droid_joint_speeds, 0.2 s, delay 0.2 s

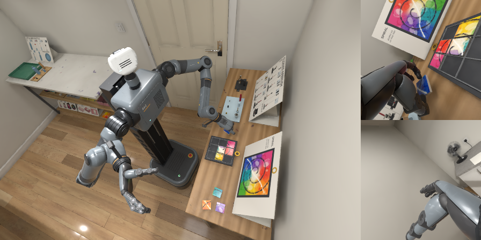R joints -15 63 62 137 -132 70 -54, 461 -399 564, 96 28 -3, 28 -96 -7, 96, tips 17 -13 122, 29 106 123, 6 107 125, -18 107 121. L joints 38 65 -78 122 3 -71 72, 507 199 54, 12 34 -93, -98 18 -6, 25, tips 17 -18 108, 27 -75 109, 6 -44 63, -13 -42 57. Torso joints 731. Base. Camera 709 -417 1120, -42 42 -81, 85 49 -19

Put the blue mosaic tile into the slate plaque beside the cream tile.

[0.00, -0.01, 0.01, 0.01, 0.01, 0.01, 0.00, 0.00, 0.000, 0.000, 0.000, 0.000, 0.000, 0.000, 0.000, 0.000, 0.000, 0.000, 0.000, 0.000, 0.07, 0.27, -0.01, 0.10, 0.04, 0.64, -0.49, 0.89, 0.000, 0.000, 0.000, 0.000, 0.000, 0.000, 0.000, 0.000, 0.000, 0.000, 0.000, 0.000, 0.000, 0.000, 0.000, 0.00]
